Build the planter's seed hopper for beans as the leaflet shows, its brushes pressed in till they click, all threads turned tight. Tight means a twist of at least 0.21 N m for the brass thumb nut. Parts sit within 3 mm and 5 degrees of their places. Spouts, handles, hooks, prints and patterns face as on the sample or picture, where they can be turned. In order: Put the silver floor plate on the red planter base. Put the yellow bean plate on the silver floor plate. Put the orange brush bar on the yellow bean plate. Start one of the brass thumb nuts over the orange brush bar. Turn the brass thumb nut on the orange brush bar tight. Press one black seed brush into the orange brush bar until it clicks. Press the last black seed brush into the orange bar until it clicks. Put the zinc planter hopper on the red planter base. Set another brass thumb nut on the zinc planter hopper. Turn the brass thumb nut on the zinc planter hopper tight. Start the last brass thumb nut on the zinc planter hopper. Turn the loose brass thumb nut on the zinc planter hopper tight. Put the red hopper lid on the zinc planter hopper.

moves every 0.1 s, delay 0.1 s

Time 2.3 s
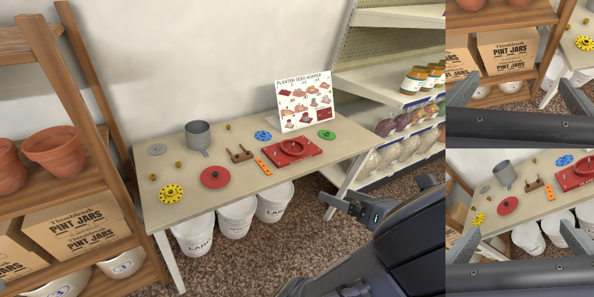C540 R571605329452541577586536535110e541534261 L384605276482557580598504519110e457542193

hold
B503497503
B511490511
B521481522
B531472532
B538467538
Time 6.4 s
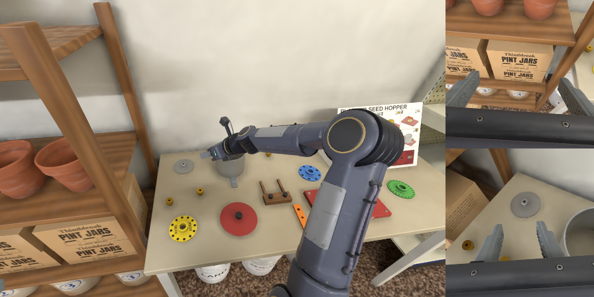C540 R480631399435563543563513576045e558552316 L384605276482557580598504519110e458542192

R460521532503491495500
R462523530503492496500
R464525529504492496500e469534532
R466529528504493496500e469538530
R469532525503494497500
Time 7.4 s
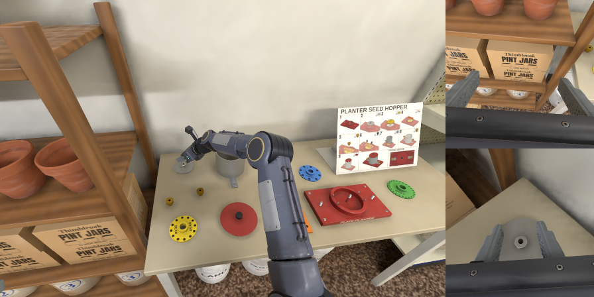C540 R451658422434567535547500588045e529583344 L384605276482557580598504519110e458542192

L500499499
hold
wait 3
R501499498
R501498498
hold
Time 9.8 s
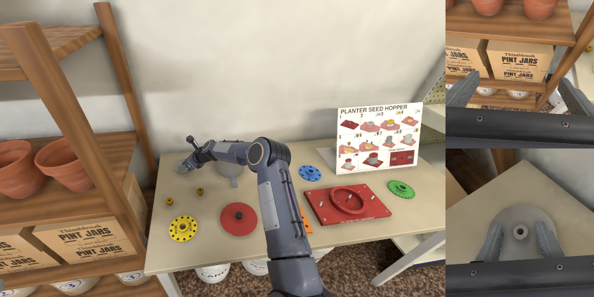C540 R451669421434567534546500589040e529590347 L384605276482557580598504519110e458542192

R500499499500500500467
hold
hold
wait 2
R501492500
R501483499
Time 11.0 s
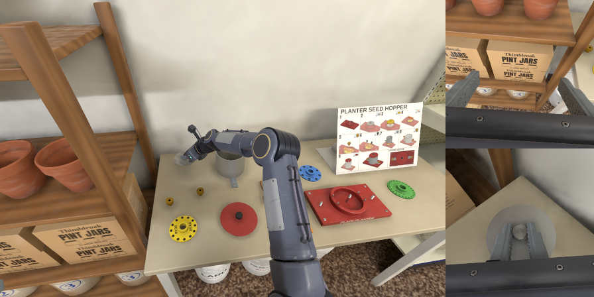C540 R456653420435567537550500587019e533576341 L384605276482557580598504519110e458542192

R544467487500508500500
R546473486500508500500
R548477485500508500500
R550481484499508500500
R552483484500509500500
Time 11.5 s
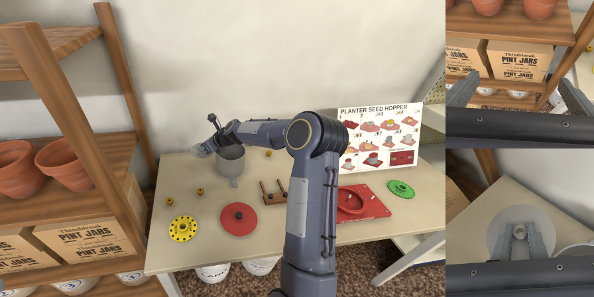C540 R479636413441566546562500579019e546558326 L384605276482557580598504519110e458542192

R551486484500508500500e527484471
R552488484500508500500e525486471
R553490484500508500500e521487470
R553491483500508500500e518488469
R553493482500509500500e515489469
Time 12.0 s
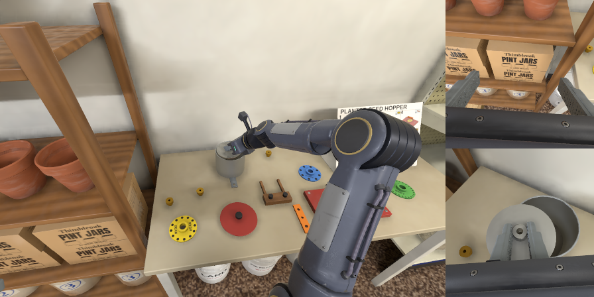C540 R507629405449566555573500568019e560549310 L384605276482557580598504519110e457542192

R552494483500508499500e511491472
R553496483500508499500
R554497483499508500500
R555499482499509500500
R553500483500509500500
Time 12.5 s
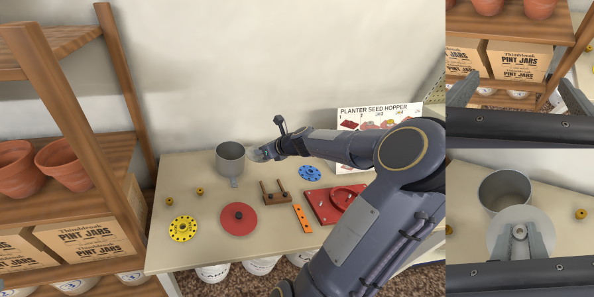C540 R537626396459567562583500555019e566544294 L384605276482557580598504519110e457542192

R552501483500508500500
R554502483500508500500
R555503483500509500500
R553505483500509500500
R554506482500509499500
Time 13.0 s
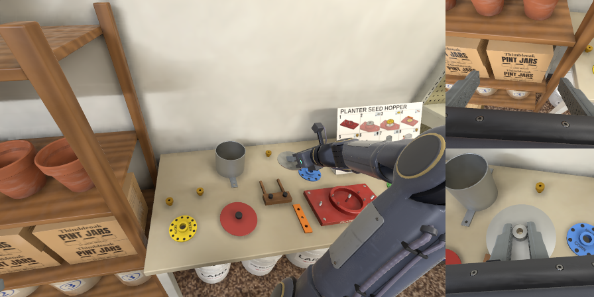C540 R566627387469567568591501541019e566542287 L384605276482557580598504519110e457542193

R553508482500508499500
R552510483500508500500
R553512484500509500500
R551514484500509500500
R551516483500508500500
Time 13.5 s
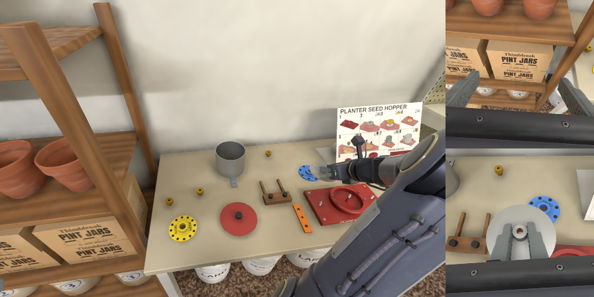C540 R595632378480567572597500526019e569543288 L384605276482557580598504519110e457542193

R547521484500507500500
R543526485500506499500
R530527489
R519525493500502500500e520515507
R508520497
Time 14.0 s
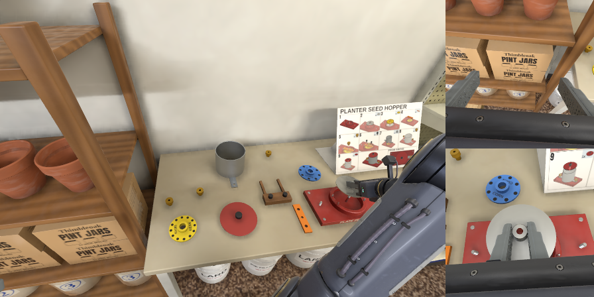C540 R617643371489567573599500515019e579551295 L384605276482557580598504519110e457542192

R503513498
R499505499
hold
hold
hold
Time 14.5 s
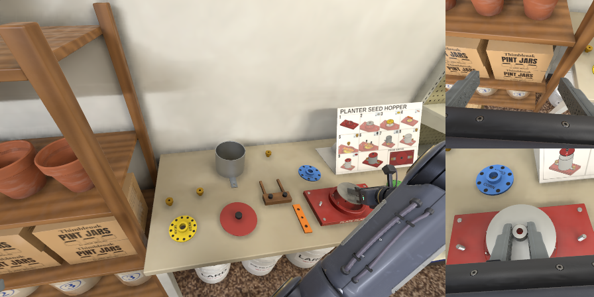C540 R621652370489567573599500514019e583555297 L384605276482557580598504519110e457542192

hold
hold
R499499500
R498499500
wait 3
R499501498
R498503497
R499504497
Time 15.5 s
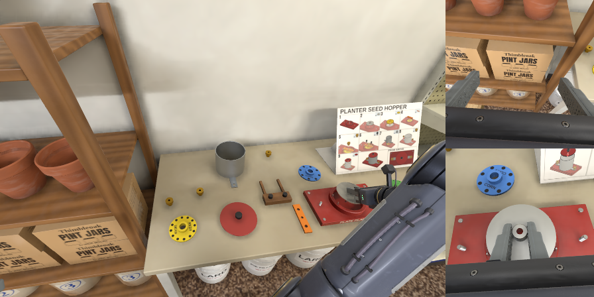C540 R621652370489567573599500514019e583555297 L384605276482557580598504519110e457542192

R499506498
R499510499
R499515500
R499519499
R500518499
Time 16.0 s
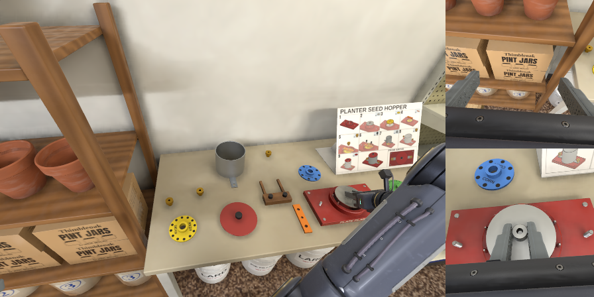C540 R620656369489567574599500514019e586557298 L384605276482557580598504519110e457542193

R500514499
R500510499
R499504499
hold
hold
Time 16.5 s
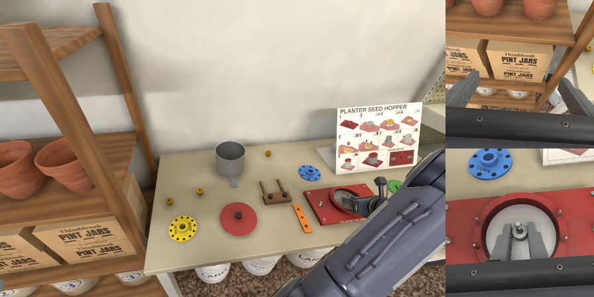C540 R620664369489567574599500514019e589561300 L384605276482557580598504519110e457542192

R499500500500500500518
hold
hold
hold
hold
hold
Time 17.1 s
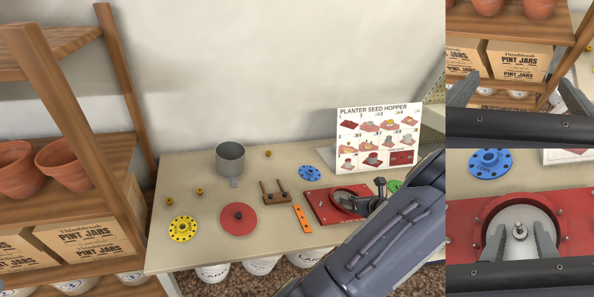C540 R620664369489567574599501514037e589561300 L384605276482557580598504519110e457542192

R500496499
R500490499
R499479499
R498467499
R490461498500498500524
R477460497500496500500
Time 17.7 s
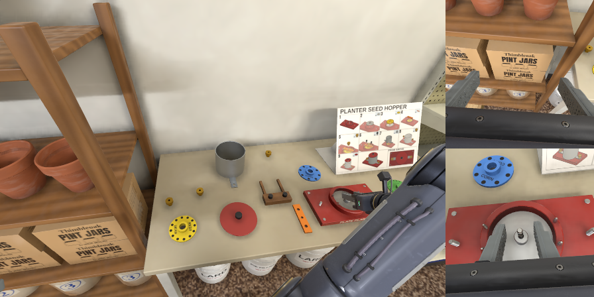C540 R620658369489567574599501514037e585556298 L384605276482557580598504519110e457542192

R464466495500492500500
R454472494500488500500
R449479493499486500500
R447484492499485500500
R446488492499484499500
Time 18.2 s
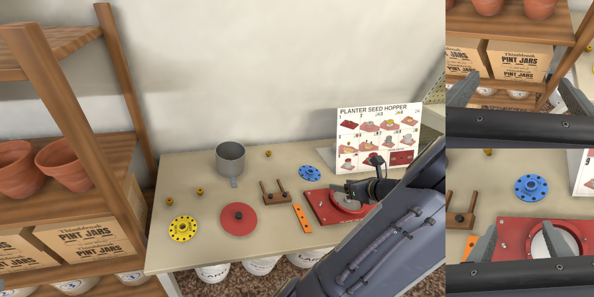C540 R601639366477567570595500530061e572545289 L384605276482557580598504519110e457542193

R446490492499484499500
R445492491499484500500
R444493491499483500500
R446495491499484500500
R446496491499484500500
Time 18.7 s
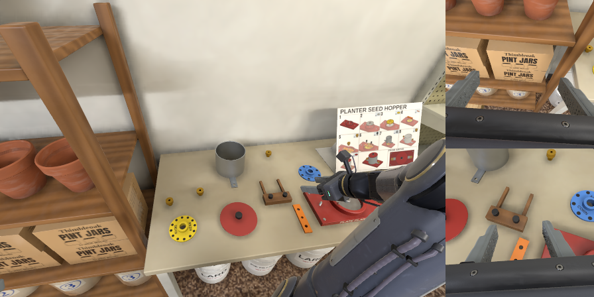C540 R571634362459569559582500557061e563539281 L384605276482557580598504519110e457542193

R445497491500484500500
R446498491500484500500
R445499490499484500500
R446501490499484500500
R447502490500484500500
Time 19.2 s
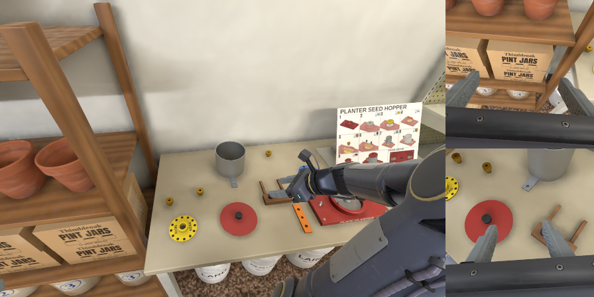C540 R541633357443570544561500579061e560538276 L384605276482557580598504519110e457542193

R446502490500484499500
R447503490499485499500
R447504491499484500500
R447506491500484500500
R448507490500484500500
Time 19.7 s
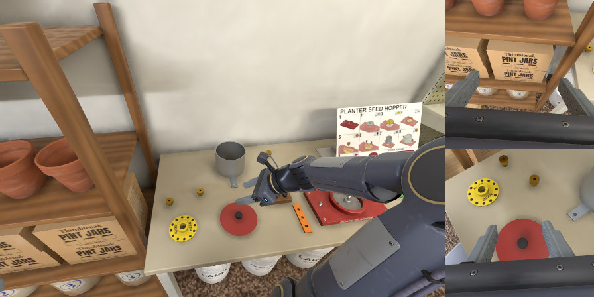C540 R511635351434571524535501594061e563540282 L384605276482557580598504519110e457542193

R449509490500485499500e506512534
R449511490500485499500
R449513490500484500500
R450515490500484500500
R453519491500486500500
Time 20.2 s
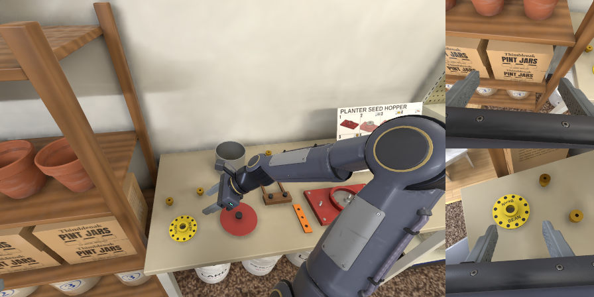C540 R483641346431572503505500600061e564547302 L384605276482557580598504519110e458542193

R457524492500488500500
R466528493500492499500
R478527495501496500500
R490522498501498500500
R498516499
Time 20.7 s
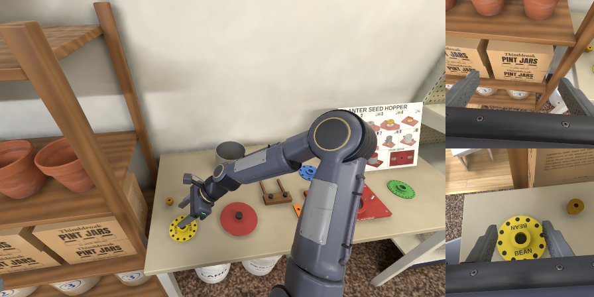C540 R463653342432573490487501599061e554557324 L384605276482557580598504519110e458542192

R501509499
R501504499
hold
hold
hold
hold
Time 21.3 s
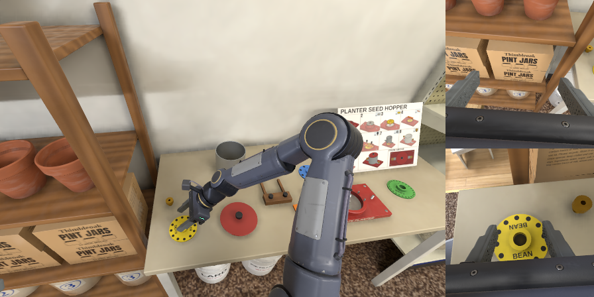C540 R462659342432573490485500599061e553561327 L384605276482557580598504519110e458542192

hold
R502500499
hold
R501499499
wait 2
R500504499
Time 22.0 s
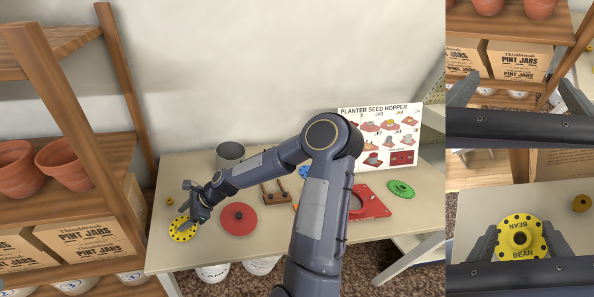C540 R462659342432573490485500599061e553561327 L384605276482557580598504519110e458542192

R500510498
R500516498
R501519498
R501517498
R500512498
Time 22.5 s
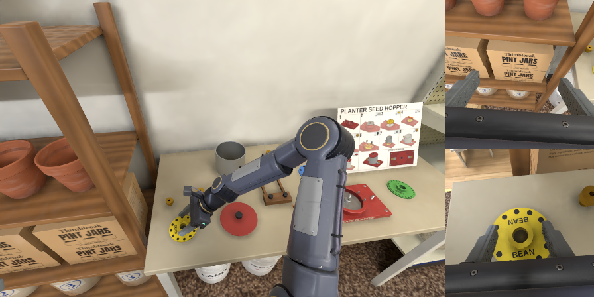C540 R462667341432573490485500599061e553566332 L384605276482557580598504519110e458542192

R500505499
hold
hold
R501499500500500500460
R501499500500500500460
R500499499500500500460
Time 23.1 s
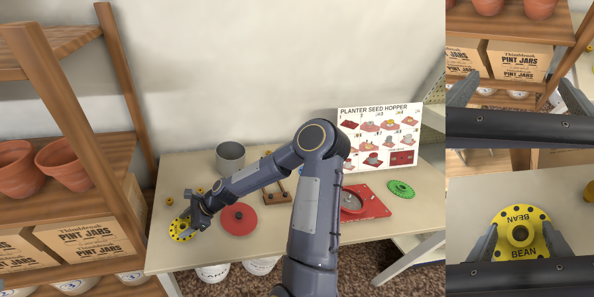C540 R462669341432573490485500599061e553568334 L384605276482557580598504519110e458542192

hold
R500500499500500500460
R501500499500500500460
hold
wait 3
R500493500
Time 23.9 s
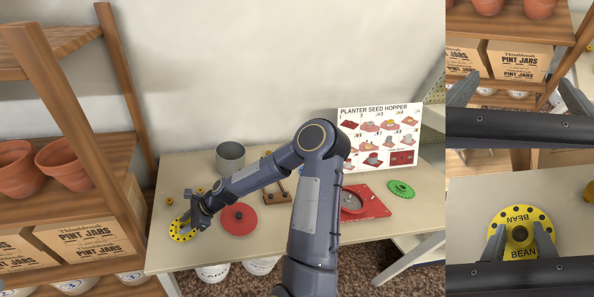C540 R462669341432573490485500599036e553568334 L384605276482557580598504519110e458542192

R502485500500501500500
R510474501500502500500
R520466502500504500500
R532465505500508501500e526473462
R542469507500512501500e530476457
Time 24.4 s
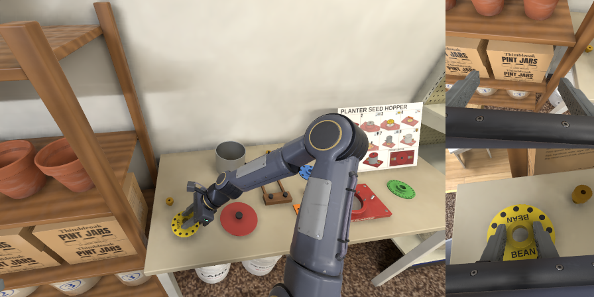C540 R466659342432573492489500599036e556559325 L384605276482557580598504519110e458542192

R547474509500515500500e526477453
R549478509500517500500
R550482509500517500500
R551484510500517500500
R552486510500517500500
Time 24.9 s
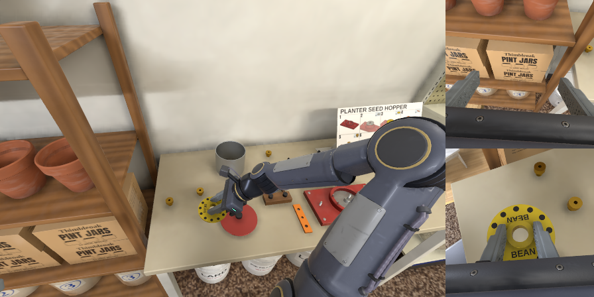C540 R492645347432573512517500598036e568547299 L384605276482557580598504519110e457542193

R553487510500517499500
R555488511500517499500
R555490511500517500500
R555492510500518500500
R555492510500518500500
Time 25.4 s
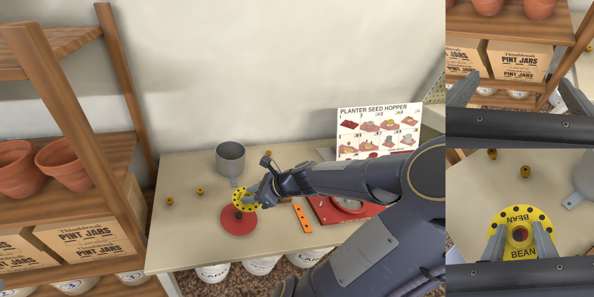C540 R518639353439573531545500589036e563539280 L384605276482557580598504519110e458542193

R556493510500517500500
R557494510500517500500
R556496510500517499500
R556497510500517499500
R555498509500517500500
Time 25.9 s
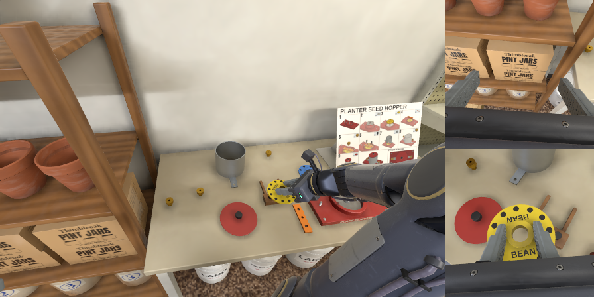C540 R548635358452573549572500570036e559538276 L384605276482557580598504519110e457542193

R557499509500518500500
R556501509500517500500
R556502509500517500500
R556503509500518499500
R557505508500518499500
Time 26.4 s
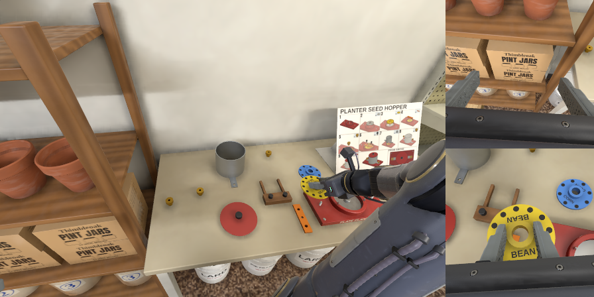C540 R582635364471573562591501541036e564540281 L384605276482557580598504519110e457542193

R555509508500517500500
R555513508500517500500e522513513
R552519507500515499500
R545524506500511499500
R529528504501506500500
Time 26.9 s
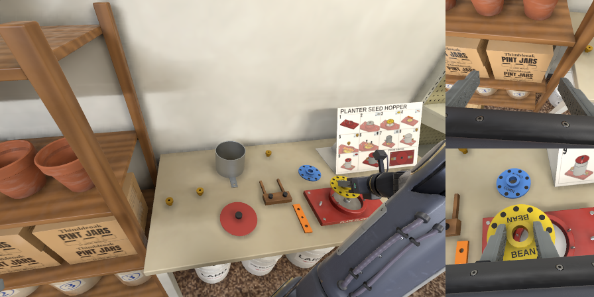C540 R612641369492573568599500511036e574546289 L384605276482557580598504519110e457542193

R514528502501503500500
R504521500
R499513500
R498506499
R499501499
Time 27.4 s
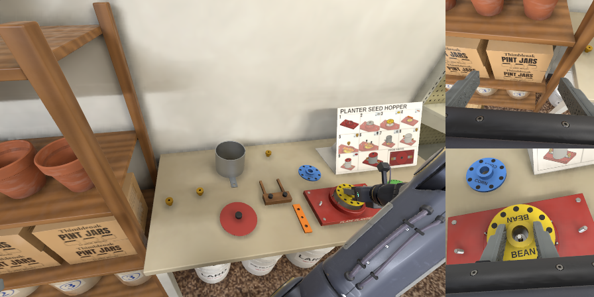C540 R621654370497573568600501504036e583554294 L384604276482557580598504519110e457542193

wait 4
R498498500
hold
hold
hold
R500503499
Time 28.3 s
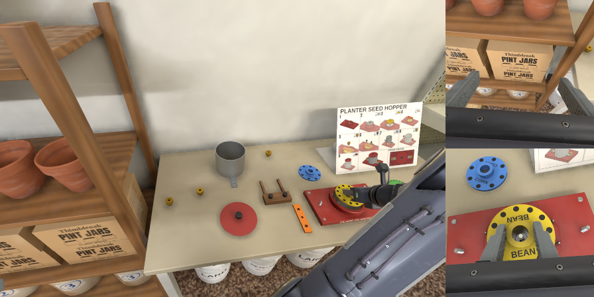C540 R620654370496573568600501505036e584554294 L384604276482557580598504519110e457542193

R500507498
R500510498
R499511499
R499511499
R499510499
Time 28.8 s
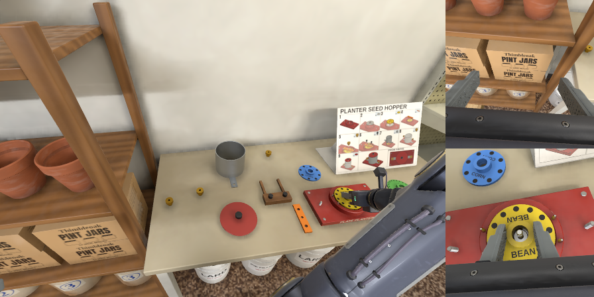C540 R620659370497573568600500505036e586556295 L384604276482557580598504519110e457542193

R499508500
R499505500
R500503499
hold
R499500499
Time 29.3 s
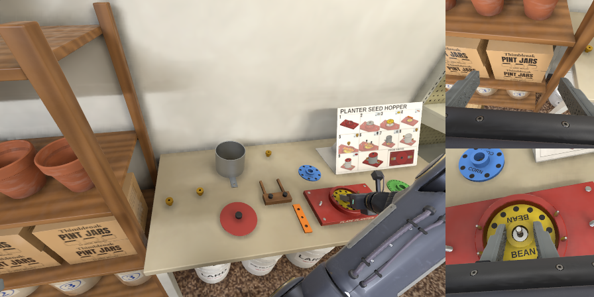C540 R621663370497573569600500505036e588558296 L384604276482557580598504519110e457542193

hold
R499500499499500500517
hold
hold
hold
hold
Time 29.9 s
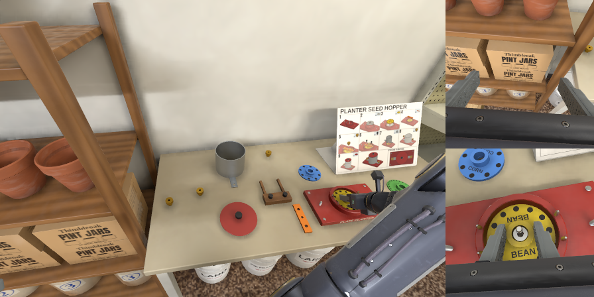C540 R620663370497573568600500505045e588558296 L384604276482557580598504519110e457542193

hold
R500498500
R500493500
R499485500
R498473499
R494465498498500499500
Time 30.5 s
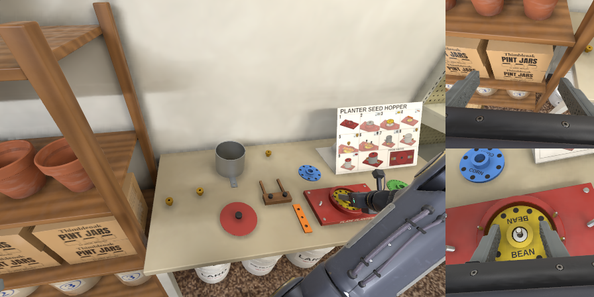C540 R620660370497573568600501505053e586556296 L384604276482557580598504519110e457542192

R483468494493499499500
R471475491487498500496
R463484488483498500500
R458491486482499499500
R456498484481499498500
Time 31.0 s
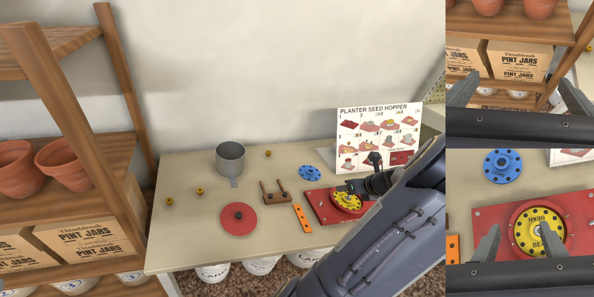C540 R610646366496584555600501507053e572545291 L384604276482557580598504519110e457542193

R457503483481498499500
R458507484481498499500
R457511484480498498500
R460516484481498498500
R464521486482499498500
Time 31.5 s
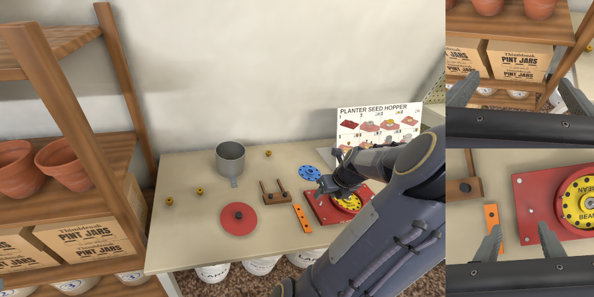C540 R586648358498597522599500510049e565542288 L384604276482557580598504519110e458542193

R472525489485499499500
R482525493490499499500e505510523
R492520496
R498514498499500500500
R499507499
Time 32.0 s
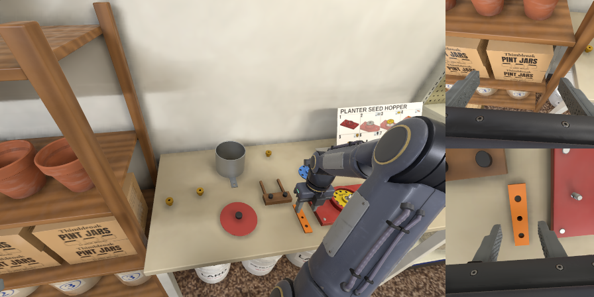C540 R574659353500600500599500512049e567546298 L384605276482557580598504519110e458542192

hold
R500499499
hold
hold
hold
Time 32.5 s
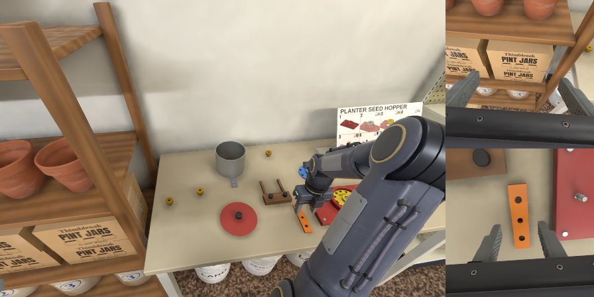C540 R573662353500600500599500512049e567546299 L384605276482557580598504519110e457542192

hold
R501500500
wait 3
R499504499
R499509498
R499515498
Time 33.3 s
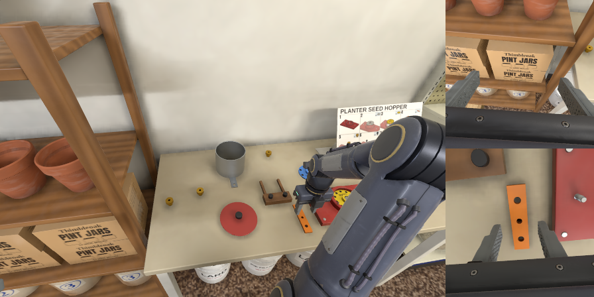C540 R574663353500600500599500512049e567547300 L384605276482557580598504519110e458542193

R500519498
R500517498
R500511499
R500505500
hold
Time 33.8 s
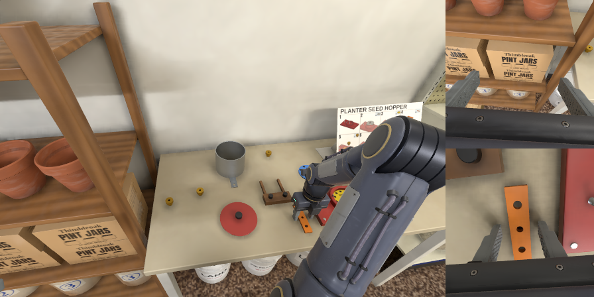C540 R574671352500600500599500512049e568550305 L384605276482557580598504519110e457542192

hold
R499499499500500500460
R499499499500500500460
R500499499500500500460
R500499500
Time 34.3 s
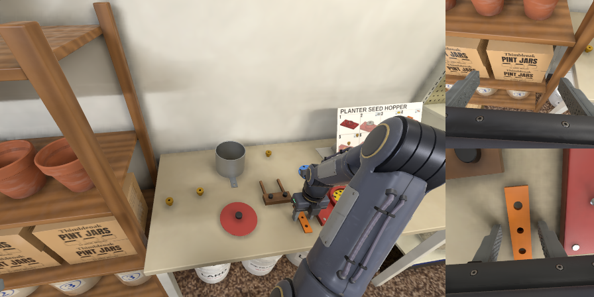C540 R573672352500600500599500512048e568550306 L384605276482557580598504519110e457542192

R500499500500500500460
hold
hold
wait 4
R500493499
R500486499500499500500
